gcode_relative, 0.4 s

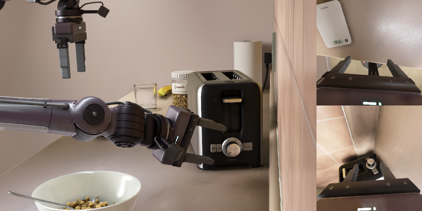R 788 -89 78, 75 58 -33, -36 -7 -93, 64. L 429 110 215, 0 0 -100, 0 -100 0, 110. Camera 840 -1077 359, -16 97 -19, 99 15 -4

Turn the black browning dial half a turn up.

T1 G91 G1 X24.7 Y23.9 Z-17.7 A0.7 B-3.4 C-0.4 S41.4
T2 G91 G1 X0.4 Y0.2 Z-0.2
